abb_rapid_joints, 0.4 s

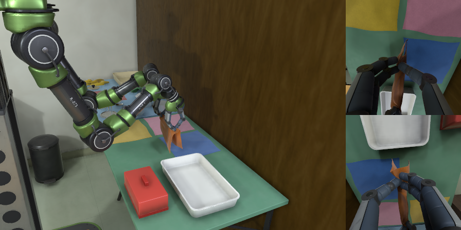R joints -18 18 105 -11 -86 -165, 589 -81 971, -2 0 -100, -100 0 2, 0, tips 0 -12 144, 12 -1 145, -12 -1 145. L joints -16 20 102 -10 -85 -167, 604 94 970, -2 0 -100, 100 0 -2, 0, tips 0 -2 142, 12 -19 144, -12 -15 146. Torso joints 643. Base. Camera 132 -1101 1523, 37 84 -40, 92 -39 3
T_ROB_R: MoveAbsJ [-17.7,18.4,104.7,-11.2,-85.5,-165.4], vmax, fine, tool0;
T_ROB_R: g_MoveTo 0.0;
T_ROB_R: Set_thumb [0.0,-12.1,143.5];
T_ROB_R: Set_index [11.5,-0.8,144.6];
T_ROB_R: Set_middle [-11.5,-1.3,145.0];
T_ROB_L: MoveAbsJ [-15.6,19.9,102.3,-9.9,-84.7,-166.6], vmax, fine, tool0;
T_ROB_L: g_MoveTo 0.0;
T_ROB_L: Set_thumb [0.0,-2.2,142.0];
T_ROB_L: Set_index [11.5,-19.2,144.3];
T_ROB_L: Set_middle [-11.5,-14.7,146.4];
Set_torso [643.0];
Set_base [0.0,0.0,0.0];

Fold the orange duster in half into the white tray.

T_ROB_R: MoveAbsJ [-15.3,27.4,89.2,-9.5,-78.2,-166.6], vmax, fine, tool0;
T_ROB_R: g_MoveTo 0.6;
T_ROB_R: Set_thumb [0.0,4.7,135.4];
T_ROB_R: Set_index [11.5,-12.5,138.2];
T_ROB_R: Set_middle [-11.5,-14.8,137.6];
T_ROB_L: MoveAbsJ [-13.6,29.3,86.0,-8.9,-77.2,-167.3], vmax, fine, tool0;
T_ROB_L: Set_thumb [0.0,-15.2,133.0];
T_ROB_L: Set_index [11.5,-11.0,141.7];
T_ROB_L: Set_middle [-11.5,2.0,140.0];
Set_base [0.1,0.2,0.0];
